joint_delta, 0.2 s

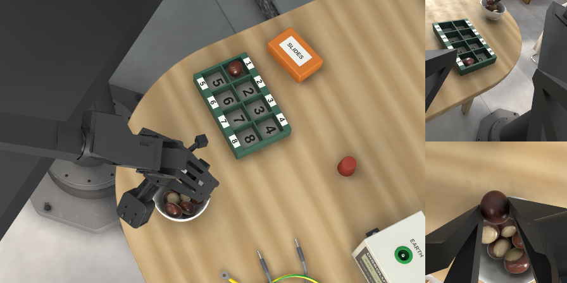R joints 33 17 105 19 39 121, 428 -182 81, 17 35 -92, 98 -19 10, 22. L joints 23 -11 137 87 49 66, 321 194 206, 18 -89 -41, -97 -22 5, 66. Camera 625 -545 1199, -16 35 -92, 88 47 3

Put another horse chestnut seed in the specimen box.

R520526452552515470496
